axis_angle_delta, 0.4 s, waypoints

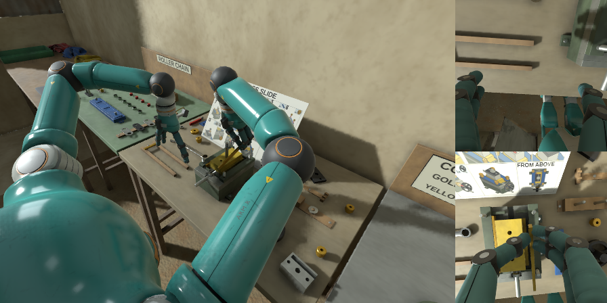R 569 61 1012, 28 -7 -96, -2 -100 7, 0, tips 0 -8 145, 12 8 146, -12 8 146. L 422 248 964, 0 0 -100, 1 -100 0, 126, tips 0 75 145, 12 -73 147, -12 -74 147. Base. Camera 83 -334 1453, 58 54 -61, 69 -72 2

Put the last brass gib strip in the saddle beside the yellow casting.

right position: 0.6 0.2 -2.3; rotation: 0.36 -0.38 -0.85 2.3; gripper: 0.0; thumb: 0.0 1.9 -1.0; index: 0.0 -1.5 -0.7; middle: 0.0 -1.4 -0.7
left position: 0.0 0.0 0.0; thumb: 0.0 0.0 0.0; index: 0.0 0.0 0.0; middle: 0.0 0.1 0.0
